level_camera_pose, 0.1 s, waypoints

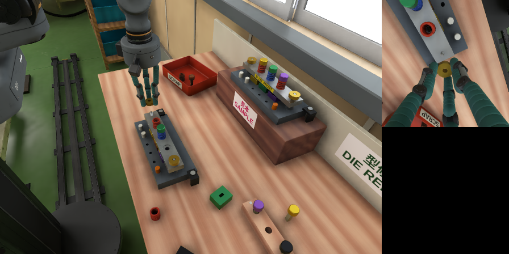R -129 470 596, 0 100 0, -77 0 -63, 27. Base. Camera 580, 1 70 71, 100 -1 0
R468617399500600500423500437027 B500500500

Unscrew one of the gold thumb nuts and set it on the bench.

R466620404501600500402501518022
